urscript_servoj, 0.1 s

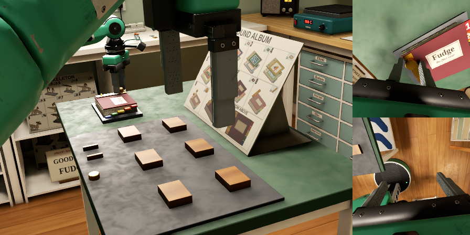R joints 170 50 -131 93 -45 115 -145, 411 -372 334, 0 0 -100, 0 -100 0, 110. L joints 132 67 -125 77 104 -98 144, 575 593 62, -1 0 -100, -66 -75 0, 35. Torso joints 371. Camera 234 -752 474, 35 86 -36, 92 -40 -6
servoj([2.9644, 0.8814, -2.2821, 1.6190, -0.7771, 2.0098, -2.5323]) # right
rq_move(0) # right
servoj([2.2996, 1.1640, -2.1825, 1.3353, 1.8152, -1.7057, 2.5177]) # left
rq_move(174) # left
set_torso([0.371])

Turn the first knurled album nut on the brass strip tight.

servoj([2.3117, 1.1652, -2.1959, 1.3387, 1.8177, -1.6959, 2.5397]) # left
